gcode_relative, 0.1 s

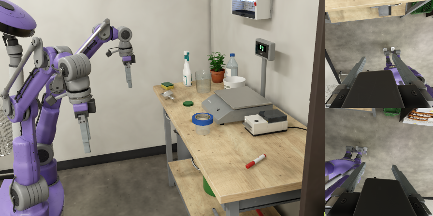R 202 -414 341, 0 0 -100, 0 -100 0, 80. L 398 226 323, 0 0 -100, 0 -100 0, 80. Camera 277 -1376 799, 16 92 -36, 98 -20 -7

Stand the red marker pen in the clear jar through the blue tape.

T1 G91 G1 X-0.1 Y0.0 Z0.0
T2 G91 G1 X-0.1 Y0.0 Z0.1
